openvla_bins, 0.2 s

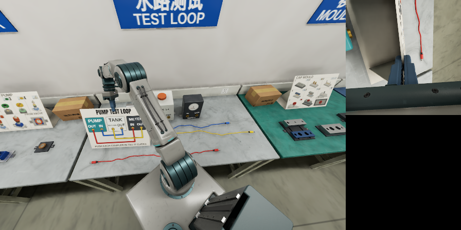R -383 -37 748, 2 94 34, 5 34 -94, 3. Base. Head -42 50. Camera 805, 0 -64 -77

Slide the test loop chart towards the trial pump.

121 128 125 127 134 135 1 128 128 128 128 128
